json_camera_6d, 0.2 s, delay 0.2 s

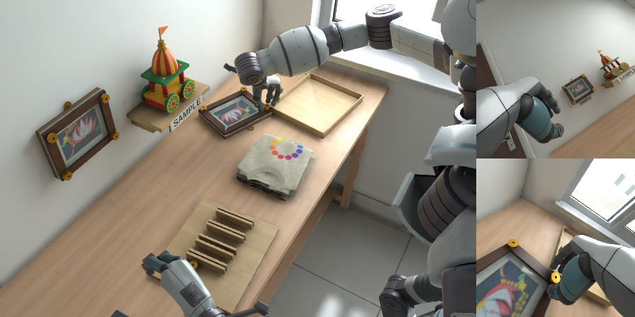R 103 -203 1699, 2 71 71, 69 -52 50, 36, tips 21 31 152, 34 86 154, 9 88 154. L -162 250 978, -55 9 83, 47 85 22, 24, tips 21 -35 153, 30 -80 155, 6 -80 155. Base. Camera 1112, -1 -71 -71
{"right": {"position": [0.103, -0.203, 1.699], "rotation": [-0.725, -0.478, 0.496, 0.688, -0.522, 0.504], "gripper": 0.036, "thumb": [0.021, 0.031, 0.152], "index": [0.034, 0.086, 0.154], "middle": [0.009, 0.088, 0.154]}, "left": {"position": [-0.162, 0.250, 0.978], "rotation": [0.689, -0.517, 0.507, 0.474, 0.852, 0.224], "gripper": 0.024, "thumb": [0.021, -0.035, 0.153], "index": [0.030, -0.080, 0.155], "middle": [0.006, -0.080, 0.155]}, "base": [0.000, 0.000, 0.000]}

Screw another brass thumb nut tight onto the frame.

{"right": {"position": [0.105, -0.202, 1.699], "rotation": [-0.993, 0.089, -0.077, -0.118, -0.698, 0.707], "gripper": 0.036, "thumb": [0.022, 0.030, 0.154], "index": [0.034, 0.086, 0.154], "middle": [0.009, 0.086, 0.154]}, "left": {"position": [-0.161, 0.249, 0.978], "rotation": [0.689, -0.517, 0.508, 0.474, 0.852, 0.224], "gripper": 0.024, "thumb": [0.021, -0.035, 0.153], "index": [0.030, -0.080, 0.154], "middle": [0.006, -0.080, 0.155]}, "base": [0.000, 0.000, 0.000]}
